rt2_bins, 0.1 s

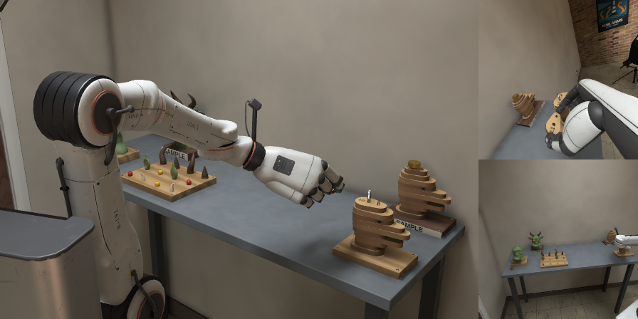R 545 -257 1027, 74 -29 -61, -36 -93 0, 34, tips 21 28 176, 21 103 178, 9 64 92, -14 59 82, -31 58 74. Base. Camera -605 -438 1513, 89 30 -35, 32 -95 -1

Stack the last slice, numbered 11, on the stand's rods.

0 122 122 132 133 139 127 220 128 128 128 128 128 128 128 128 128 128 128 128 128 128 128 128 128 128
